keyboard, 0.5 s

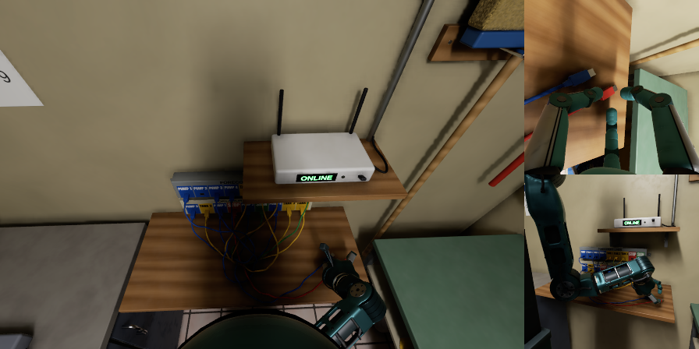R 276 748 293, 45 68 58, 89 -33 -30, 32, tips 0 -24 152, 21 12 152, -21 12 153. Base. Camera 1678, 0 73 68, 100 0 0

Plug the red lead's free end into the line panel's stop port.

> d5 f15 w10 x4 thumb 0 3 0 index -2 -1 0 middle 3 -2 0
